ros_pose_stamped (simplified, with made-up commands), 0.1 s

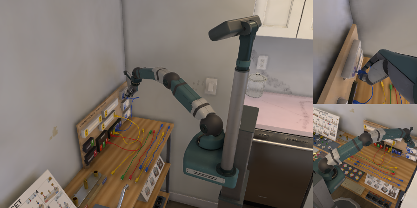R 751 -346 1096, 51 40 -76, -7 -86 -50, 1, tips 14 35 123, 16 58 124, 7 45 62. Camera -151 1131 1940, 36 -81 -47, -91 -41 0
pose: {position: {x: 0.7509, y: -0.3456, z: 1.0957}, orientation: {x: -0.934, y: 0.102, z: -0.245, w: 0.240}}
gripper: {position: 0.0008}
thumb: {thumb_x: 0.0141, thumb_y: 0.0353, thumb_z: 0.1233}
index: {index_x: 0.0161, index_y: 0.0576, index_z: 0.1239}
middle: {middle_x: 0.0066, middle_y: 0.0446, middle_z: 0.0624}

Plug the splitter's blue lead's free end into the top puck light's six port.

pose: {position: {x: 0.7550, y: -0.3450, z: 1.0955}, orientation: {x: -0.934, y: 0.102, z: -0.245, w: 0.239}}
gripper: {position: 0.0000}
thumb: {thumb_x: 0.0168, thumb_y: 0.0507, thumb_z: 0.1180}
index: {index_x: 0.0184, index_y: 0.0440, index_z: 0.1183}
middle: {middle_x: 0.0066, middle_y: 0.0447, middle_z: 0.0624}
